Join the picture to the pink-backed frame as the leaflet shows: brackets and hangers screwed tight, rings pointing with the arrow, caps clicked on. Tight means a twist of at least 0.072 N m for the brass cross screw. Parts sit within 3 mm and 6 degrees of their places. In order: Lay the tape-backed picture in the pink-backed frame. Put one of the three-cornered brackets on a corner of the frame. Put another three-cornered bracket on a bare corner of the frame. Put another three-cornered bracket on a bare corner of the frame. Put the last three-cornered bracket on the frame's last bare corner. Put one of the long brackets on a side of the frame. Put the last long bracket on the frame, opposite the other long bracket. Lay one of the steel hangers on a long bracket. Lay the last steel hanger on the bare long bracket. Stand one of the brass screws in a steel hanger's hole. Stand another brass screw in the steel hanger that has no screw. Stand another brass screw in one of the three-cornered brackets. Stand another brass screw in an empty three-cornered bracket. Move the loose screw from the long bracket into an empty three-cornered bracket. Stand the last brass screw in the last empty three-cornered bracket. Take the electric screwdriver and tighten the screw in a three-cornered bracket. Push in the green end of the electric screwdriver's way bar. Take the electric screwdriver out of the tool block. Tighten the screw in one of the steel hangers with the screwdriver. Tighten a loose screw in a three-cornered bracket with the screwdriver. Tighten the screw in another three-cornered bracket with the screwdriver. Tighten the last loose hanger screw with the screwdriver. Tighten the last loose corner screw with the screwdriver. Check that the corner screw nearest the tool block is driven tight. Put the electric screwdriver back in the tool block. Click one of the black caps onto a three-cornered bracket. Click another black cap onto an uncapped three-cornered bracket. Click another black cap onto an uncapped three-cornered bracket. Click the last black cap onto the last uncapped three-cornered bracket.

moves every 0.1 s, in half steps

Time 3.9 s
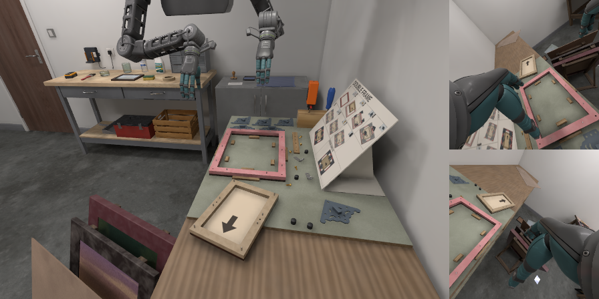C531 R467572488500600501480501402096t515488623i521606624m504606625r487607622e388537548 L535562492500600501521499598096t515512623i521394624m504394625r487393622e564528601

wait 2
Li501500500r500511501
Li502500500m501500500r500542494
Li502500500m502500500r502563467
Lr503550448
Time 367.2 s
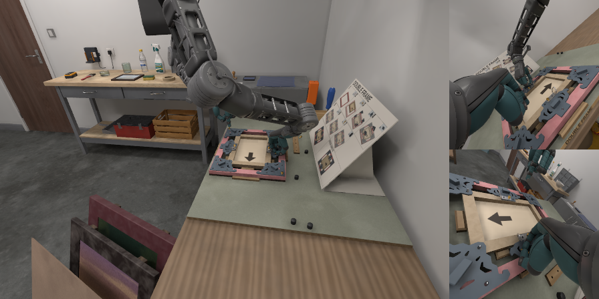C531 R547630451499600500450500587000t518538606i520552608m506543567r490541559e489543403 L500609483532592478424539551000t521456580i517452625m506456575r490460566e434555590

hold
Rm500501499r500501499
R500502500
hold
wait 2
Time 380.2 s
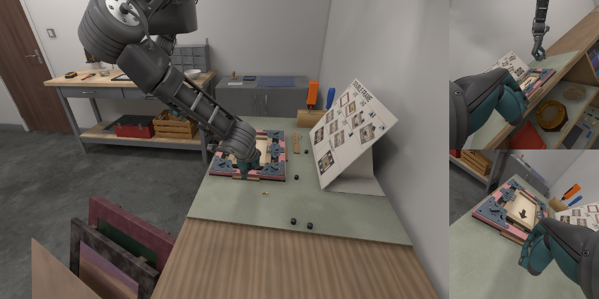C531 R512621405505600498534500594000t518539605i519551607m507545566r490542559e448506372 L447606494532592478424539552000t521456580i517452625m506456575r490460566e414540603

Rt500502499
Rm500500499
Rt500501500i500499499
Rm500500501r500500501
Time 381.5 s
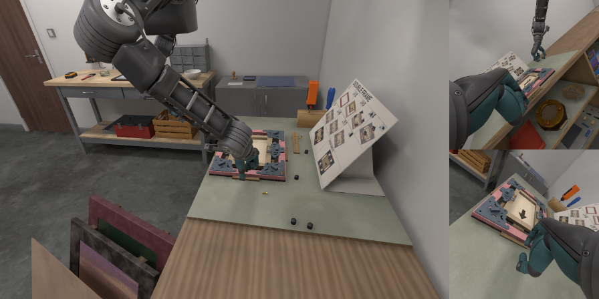C531 R512621405507600497535500594008t517530607i518564608m507543573r490540566e446505373 L447606494532592478424539552000t521456580i517452625m506456575r490460566e414539603

hold
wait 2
R500498500
R500492500
R502484501
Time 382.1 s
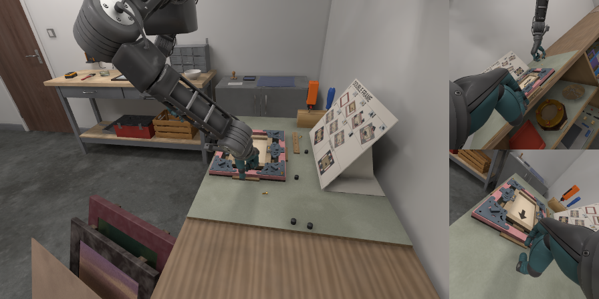C531 R512620405507600497535500594009t517529606i518565608m506543574r490540566e446505373 L447606494532592478424539552000t521456580i517452625m506456575r490460566e414539603

R499476502
R501470503e491480496
R500464500e477484501
R500468500e478492504
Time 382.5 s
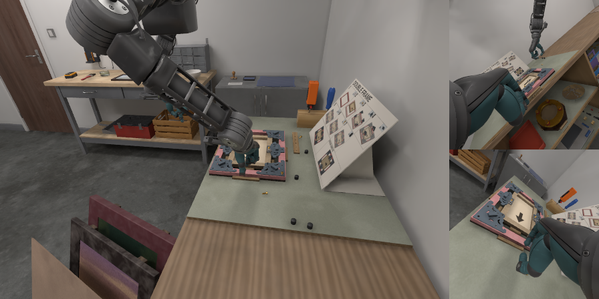C531 R512614405507600497535500594009t517529606i517565608m506543574r490540566e444501372 L447606494532592478424539552000t521456580i517452625m506456575r490460566e414540604

hold
hold
hold
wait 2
R502498501
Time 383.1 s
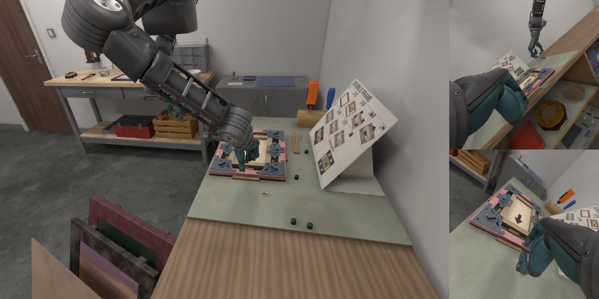C531 R512612405507600498535500594009t517529606i517565608m506543574r490540566e442500372 L447606494532592478424539552000t521456580i517452625m506456575r490460566e414539603

R507498504501500498500
R514496507503500495500
R524492514506500492500e508504498
R534486521507500490500e515500496
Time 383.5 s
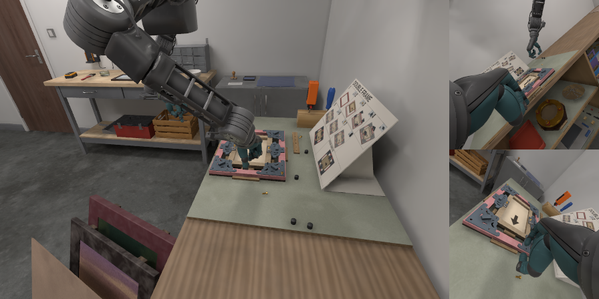C531 R516611408511599500535496594009t517529606i517565608m506543574r490540566e443501372 L446606494532592478424539552000t521456580i517452625m506456575r490460566e414540603

R545482526506502487500e519504496
R554478532508502484500e518508498
R561472534511502481500e522506496
R570466536512504479500e527508496 L500500500
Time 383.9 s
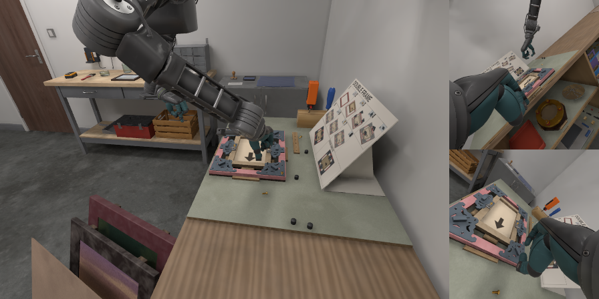C531 R528605414522597506535486593009t517529606i517565608m506543574r490540566e447502371 L447606494532592478424539552000t521456580i517452625m506456575r490460566e414539603

R576462537512506479500e529508496
R581456538512506479500e532506495
R585450536511508476500e535502495
R587446532510510475500e537500496
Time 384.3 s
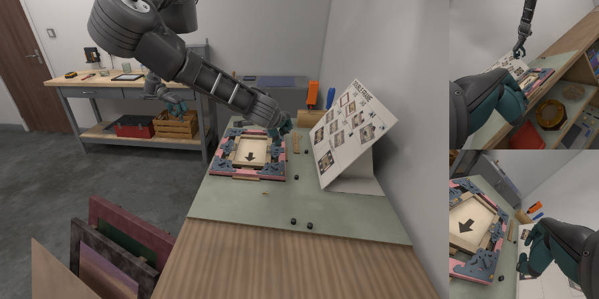C531 R546596422538592512537473589009t517529606i517565608m506543574r490540566e454503370 L447606494532592478424539552000t521456580i517452625m506456575r490460566e414539603

R585444528507512478500e537500496
R585442524506512480500e539496495
R584440518505514482500e539492495
R581440512502514482500e539488495
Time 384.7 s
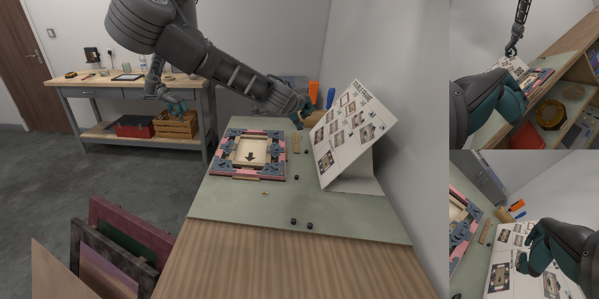C531 R564583426551585511541465584009t517529606i517565608m506543574r490540566e463501369 L447606494532592478424539552000t521456580i517452625m506456575r490460566e414539603

R574442505500516486500e537484496
R569444498497516491500e537480496
R562446494495518494500e537474496
R555450487492518497500
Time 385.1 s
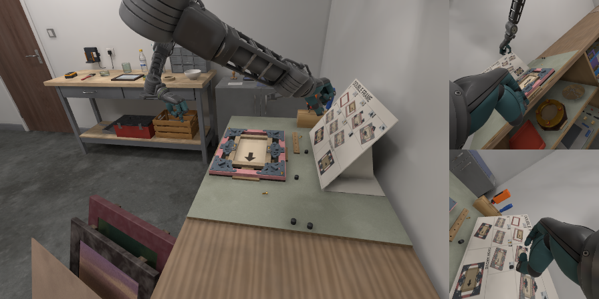C531 R578572426557582502548464580009t517529606i517565608m506543574r490540566e471497368 L447606494532592478424539552000t521456580i517452625m506456575r490460566e414539603

R544454482489516502500
R537458477488516507500e522464496
R528462473489516509500
R514466473488514514500
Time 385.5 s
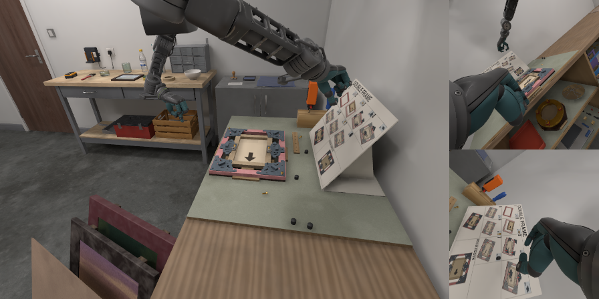C531 R585564420552585489558474577009t517529606i517565608m506543574r490540566e476489367 L446606494532592478424539552000t521456580i517452625m506456575r490460566e414539603

R504468469486512517500
R495470468487508520500
R486472471490506522500
R476472474491504523500e494460498
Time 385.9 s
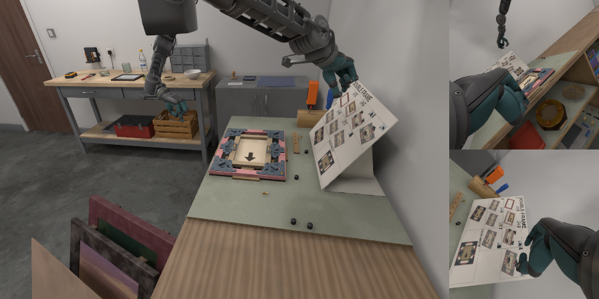C531 R583558413539590479565489575009t517529606i517565608m506543574r490540566e477480367 L447606494532592478424539552000t521456580i517452625m506456575r490460566e414539603

R470472477493504524500e487464498
R463472480496502524500e486466500
R458474484499498526500e483468500
R456472490503496524500e480472501
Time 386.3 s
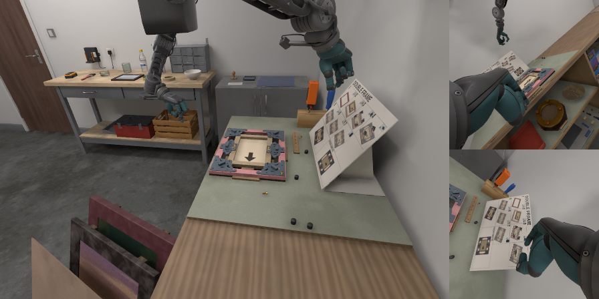C531 R575552409523595477566503575009t517529606i517565608m506543574r490540566e474472367 L447606494532592478424539552000t521456580i517452625m506456575r490460566e414539603

R455472496504494522500e476476500
R455468499505494521500e477478501
R456472504509492518500e477484501
R458470505512492518500e477486501
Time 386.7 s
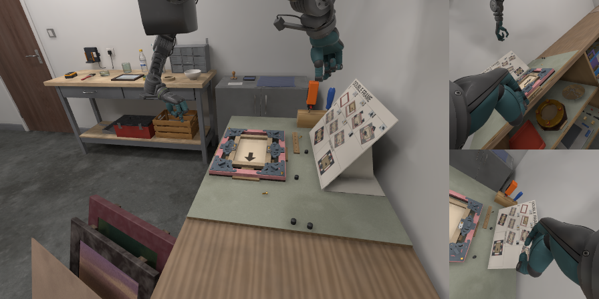C531 R565546410511598483561507579009t517529606i517565608m506543574r490540566e469468367 L447606494532592478424539552000t521456580i517452625m506456575r490460566e414539603

R460472509513492516500e477486501
R464472510514492512500e479488503
R468474512513492509500e477492501
R471476511512492508500e480496501
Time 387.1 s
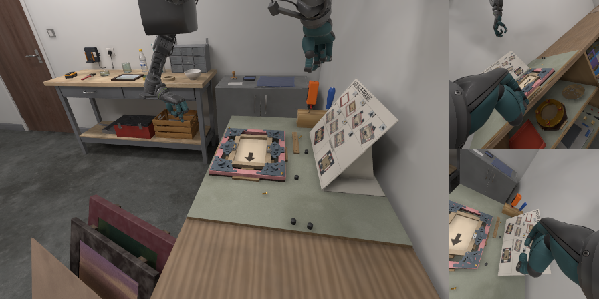C531 R557540412504600492556504583009t517529606i517565608m506543574r490540566e464465367 L447606494532592478424539552000t521456580i517452625m506456575r490460566e414539604

R474480509512494508500e484498502
R480482508511494505500
R486484507508496503500
R488488507505496503500
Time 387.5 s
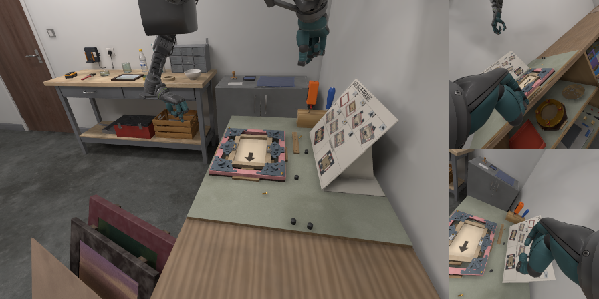C531 R553537414501600499553501585009t517529606i517565608m506543574r490540566e460464368 L447606494532592478424539552000t521456580i517452625m506456575r490460566e414540604

R493494503503498502500
R497498501
hold
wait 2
Lt500499504i499495502
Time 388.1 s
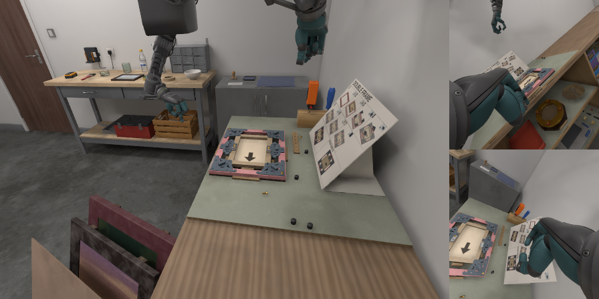C531 R552536414500600500552500585009t517529606i517565608m506543574r490540566e460464368 L447606494532592478424539552000t521456580i517452625m506456575r490460566e414540604

Lt499503520i498479504
Lt497522540i498464504
Lt496545538i499455500
Lt496549521i500461495
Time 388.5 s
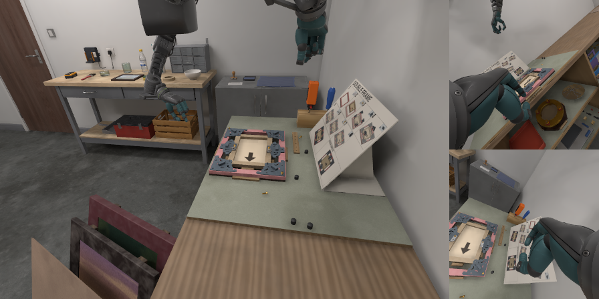C531 R552536414500600500552500585009t517529606i517565608m506543574r490540566e460464368 L447606494532592478424539552024t518476620i515418629m506456575r490460566e414540604

Lt497535504i500476495
Lt499517498
hold
hold
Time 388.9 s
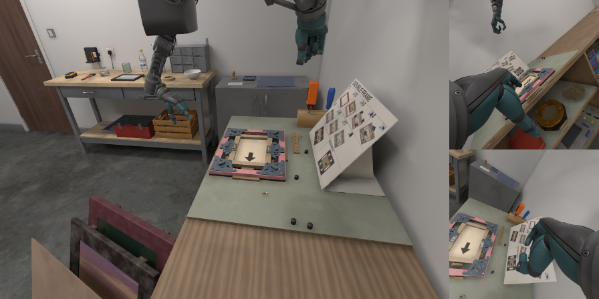C531 R552536414500600500552500585009t517529606i517565608m506543574r490540566e460464368 L447606494532592478424539552071t515511623i515394624m506456575r490460566e414540604

B499497499
B497490496
B495480493
R499498497 B492470489
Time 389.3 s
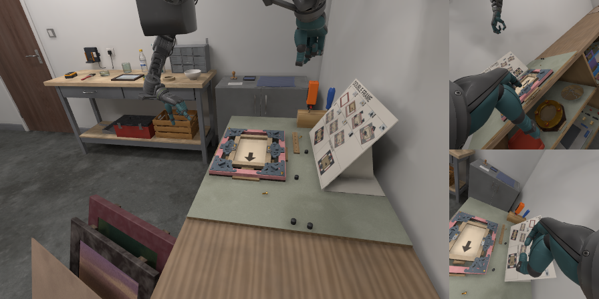C531 R551536410500600500553500585009t517529606i517565608m506543574r490540566e458464364 L446606491532592478424539552072t515512623i515394624m506456575r490460566e414540600

B490461486
B488453482
B487446480
B487440478
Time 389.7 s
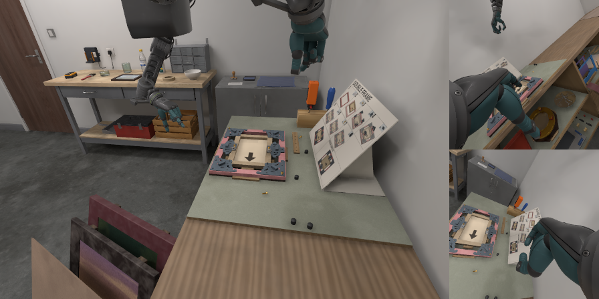C531 R542536386500600500557500582009t517529606i517565608m506543574r490540566e447464345 L441606472531592476427539556072t515512623i515394624m506456575r490460566e414540583

B487435477
B487432475
B488430474
B489429474
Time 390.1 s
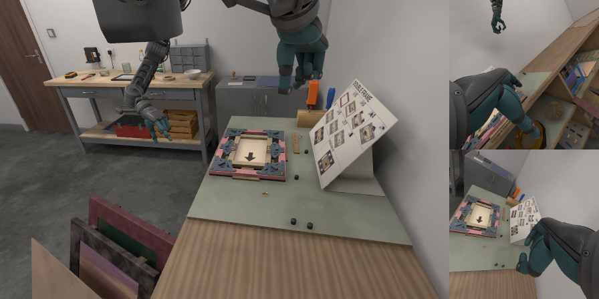C531 R529536352500600500563500578009t517529606i517565608m506543574r490540566e431464317 L434606445529592474431539561072t515512623i515394624m506456575r490460566e416540557

B490430475
B492432476
B494436477
B495442479
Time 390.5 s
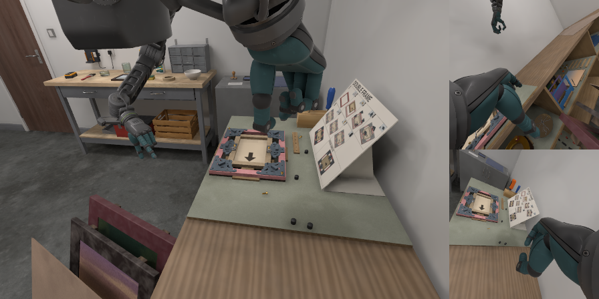C531 R516536318500600500568500573009t517529606i517565608m506543574r490540566e415464290 L428606417527592472436539566072t515512623i515394624m506456575r490460566e417540531

B497448481
B498456484
B499464487
B499473490
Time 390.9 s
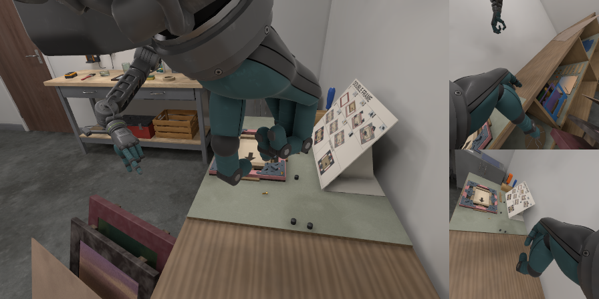C531 R506536295500600500572500570009t517529606i517565608m506543574r490540566e405464273 L423606398526592471439539569072t515512623i515394624m506456575r490460566e418540513

B500483494
hold
hold
hold
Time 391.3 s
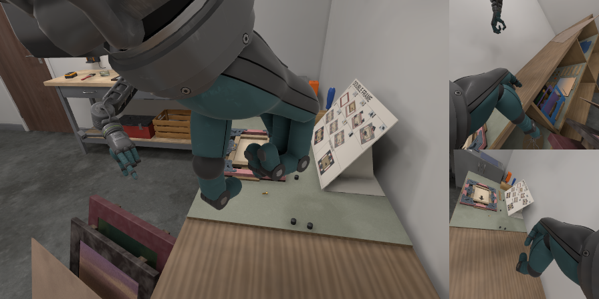C531 R504536290500600500572500569009t517529606i517565608m506543574r490540566e403464269 L422606395526592471439539569072t516512623i515394624m506456575r490460566e418540509

hold
hold
hold
hold
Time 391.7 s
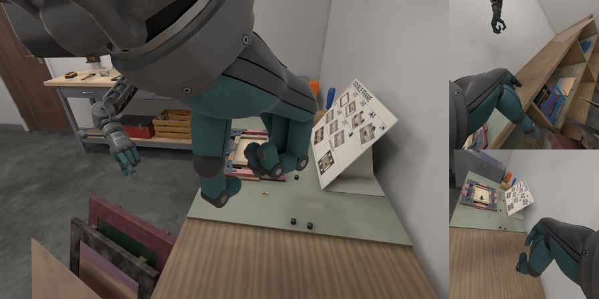C531 R504536291500600500572500569009t517529606i517565608m506543574r490540566e403464269 L422606395526592470439539569072t516512623i515394624m506456575r490460566e418540509

R500504500 L500504500
R500518500e500518500 L500518500e500518500
R500536500e500536500 L500536500e500536500
R500548500e500546500 L500548500e500548500
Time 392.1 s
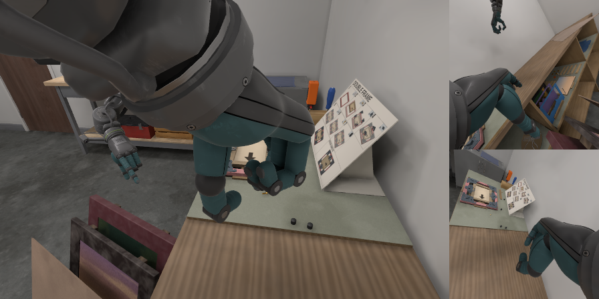C531 R504541291500600500572500569009t517529606i517565608m506543574r490540566e403467269 L422611395526592470439539569072t516512623i515394624m506456575r490460566e418543509

R500548500e500546500 L500548500e500546500
R500544500e500546500 L500544500e500544500
R500530500e497536501 L500530500e499534502
Le499518502
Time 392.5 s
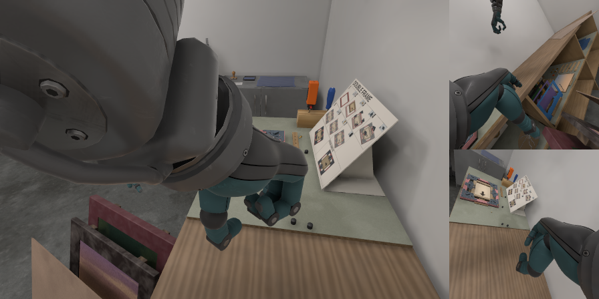C531 R504549291500600500572500569009t517529606i517565608m506543574r490540566e403476269 L422619395526592470439539569072t516512623i515394624m506456575r490460566e418552509

hold
R500500500
hold
hold
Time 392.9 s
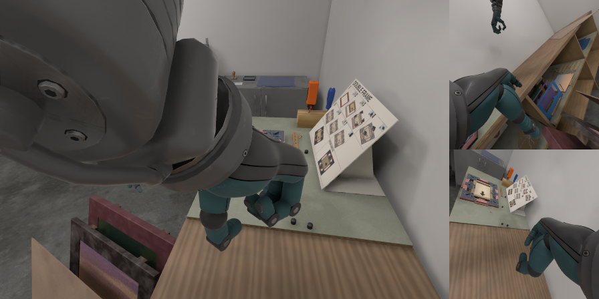C531 R504549290500600500572500569009t517529606i517565608m506543574r490540566e403477269 L422619395526592470439539569072t516512623i515394624m506456575r490460566e418553509

L522494500499494502500t500487502i500507502
L545488501499486504500t500484500i500512502
L561486503500476507500t500486498i500512501
L564490502499468509500t500491493i500511495
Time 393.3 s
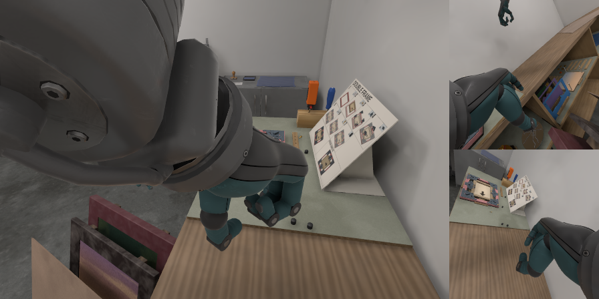C531 R504549291500600500572500569009t517529606i517565608m506543574r490540566e403477269 L431617395526593473430537561049t516495623i515408625m506456575r490460566e418552509

L565492501499464509500t500489486i500510490
L565496501499462509500t500490485i501513483
L564498502498462511500t501489489i501511487
L564500502498462511500t501488495i501510493
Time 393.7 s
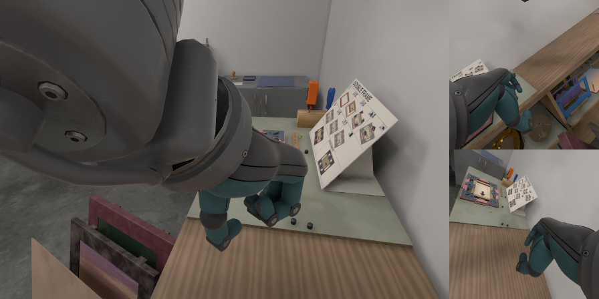C531 R504549291500600500572500569009t517529606i517565608m506543574r490540566e403477269 L445616396525594479414532540027t517482607i516424608m506456575r490460566e414553504

L565500501496462509500t501490498i501509498
L565500501496460509500t500495500i500503500
L564500502494460508500t499501499i500502499m500501498r500500499
L564502502494462508500t500503500i501505500m500501500r500499500
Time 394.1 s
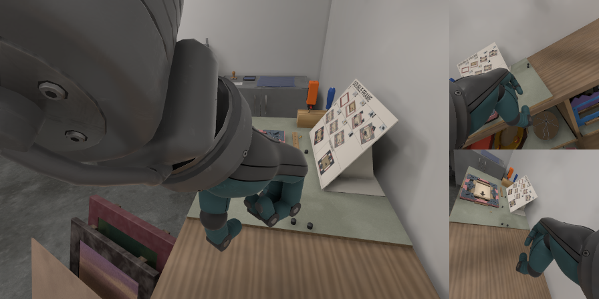C531 R504549290500600500572500569009t517529606i517565608m506543574r490540566e403477269 L458617396524595482404527513017t516476606i517430607m506456574r490460566e411555497

L564504502494462508500t501499500r500500501
L565504503493462507500m500500501r500500501
L564504502493462507500t500496500i500502500
L564504502491462506500t500496500
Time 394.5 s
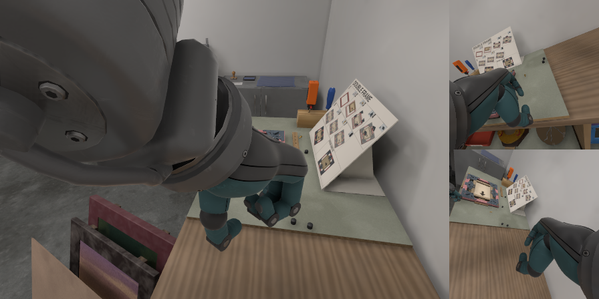C531 R504549291500600500572500569009t517529606i517565608m506543574r490540566e403477269 L471618397523596484403521485012t517473606i518435608m506457575r490460566e409558487

L564504502491462506500t500501500
L563506504491462506500t500499499i500504499m500500498r500500498
L564506502491462503500t500500499i500501500m500499500r500500499e518520449
L564508502491462503500t500497499i500503499m500500498r500500498e541530460
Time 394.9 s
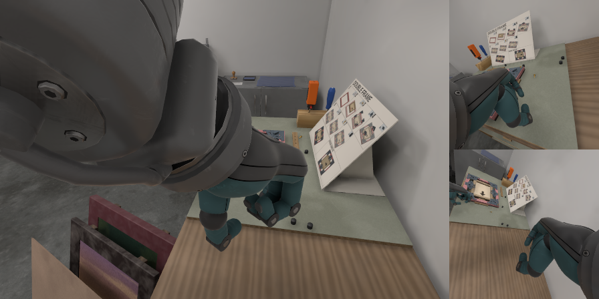C531 R504549290500600500572500569009t517529606i517565608m506543574r490540566e403477269 L484619397524596484411516458010t517472606i518437607m506457574r490460565e410561476

L565508503491462503500t500498501i500498501m500500501r500500501e557536469
L563508504491462503500i500498500e555532465
L561510503489462502500e555528465
L561512503490462500500e563526468
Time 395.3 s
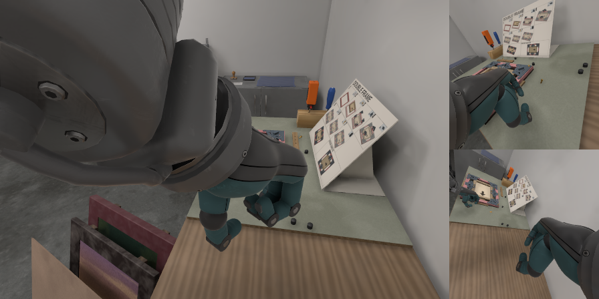C531 R504549290500600500572500569009t517529606i517565608m506543574r490540566e403477269 L497621398527595484426510434009t517470607i518435608m506457574r490460566e421567469

L563512504490462500500e563524468
L561514503490462500500e560520466
L559518502488462499500e565516469
L559520502489462498500e572514472
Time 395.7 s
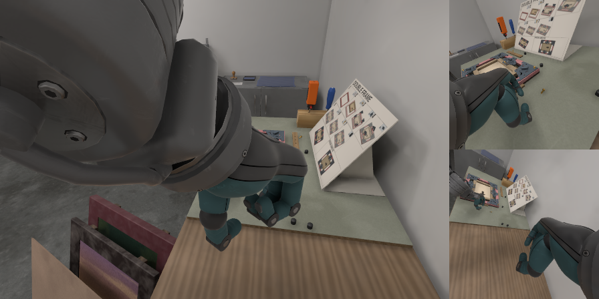C531 R504549290500600500572500569009t517529606i517565608m506543574r490540566e403477269 L510625398532594485447504415009t517470607i518435607m506457574r490460566e434572463

L560524504491462496500e576512474
L554530503492464497500e575508476
L545536501492472497500e564504481
L536536500494480498500e551500486
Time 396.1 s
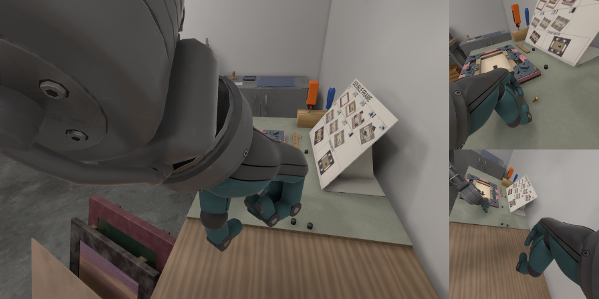C531 R504549290500600500572500569009t517529606i517565608m506543574r490540566e403477269 L521631399538592488468501405009t517470607i518435607m506457574r490460566e449573458

L518524502e529500493
L506508502499496502500e511500498
hold
L500500500500500500500
hold
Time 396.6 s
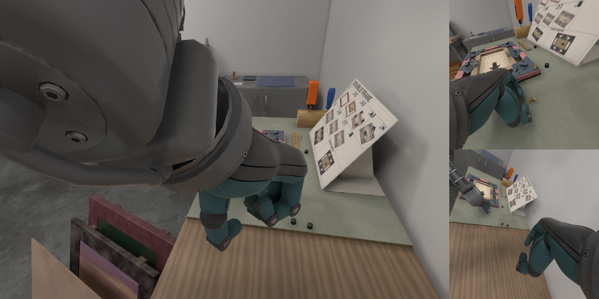C531 R504549291500600500572500569009t517529606i517565608m506543574r490540566e403477269 L523633399538592488471500404009t517470607i518435607m506457574r490460566e453573457

hold
L503498499500510500500
L503496499500520500500
L503496502500530500500
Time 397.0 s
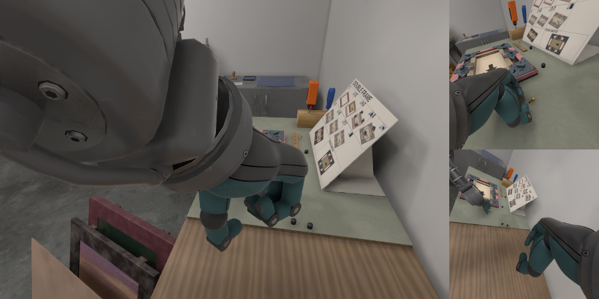C531 R504549291500600500572500569009t517529606i517565608m506543574r490540566e403477269 L523633399536592485462500407009t517470607i518435607m506457574r490460566e453574459

L503496502500536500500
L506498502500540500500
L504498501500540500500
L504498501498540499500e516496559
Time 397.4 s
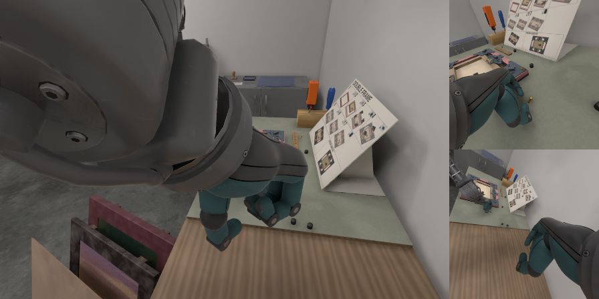C531 R504549290500600500572500569009t517529606i517565608m506543574r490540566e403477269 L524632399531592475438500421010t517470607i518435607m506457574r490460566e454574470

L506498502498540499500
L508500503500540500500
L506500502499540502500
L504498501499540502500
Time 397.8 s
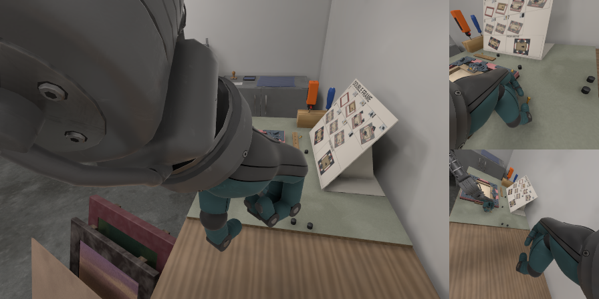C531 R504549290500600500572500569009t517529606i517565608m506543574r490540566e403477269 L525632399522592467418499442010t517470607i518435607m506457574r490460566e458572481

L506498502500540500500
L507500500500538500500e532484549
L507500500500538500500
L507498500498540499500
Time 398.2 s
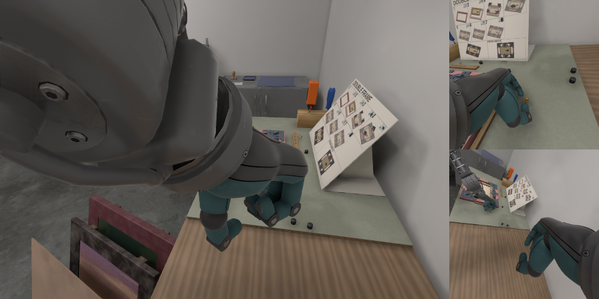C531 R504549290500600500572500569009t517529606i517565608m506543574r490540566e403477269 L526632399512592462405499467010t517470607i518435607m506457574r490460566e464569491

L506500502498540499500
L506500502499540502500
L508498498499540502500
L508498498500540500500
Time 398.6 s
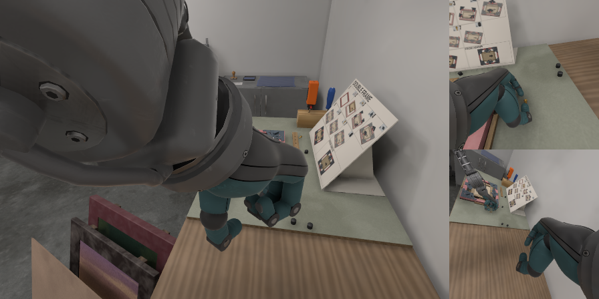C531 R504549291500600500572500569009t517529606i517565608m506543574r490540566e403477269 L527632398501591459400499496010t517470607i518435607m506457574r490460566e471565499

L507500500500540500500e547472530
L507500500500540500500
L507500500500538500500
L506500499499538502500
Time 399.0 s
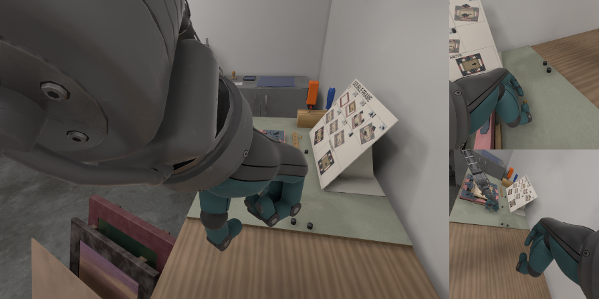C531 R504549291500600500572500569009t517529606i517565608m506543574r490540566e403477269 L527632398490591461403499524010t517470607i518435607m506457574r490460566e480559504

L506500499499540502500
L510500500500540500500
L508500498500540500500e570454504
L505500496499540502500
